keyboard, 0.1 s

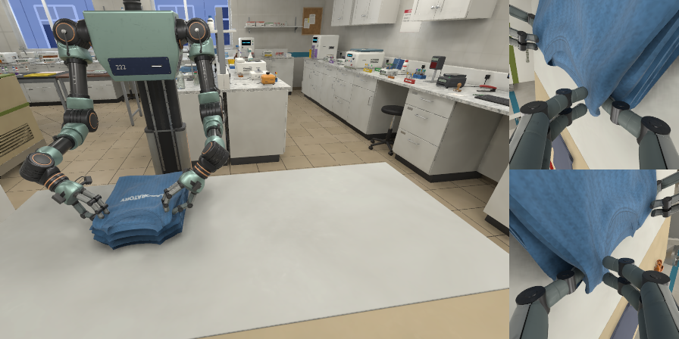R -507 514 634, 72 67 -18, 65 -74 -16, 21, tips 0 -19 146, 12 18 147, -12 18 147. L -285 513 668, -64 67 -37, 58 74 34, 16, tips 0 17 145, 12 -16 146, -12 -16 146. Base. Camera 1412, -1 48 88, 100 1 0

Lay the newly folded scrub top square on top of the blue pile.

R> d1 r1 z6 L> r1 z11 thumb 0 1 0 index 0 -1 0 middle 0 -1 0
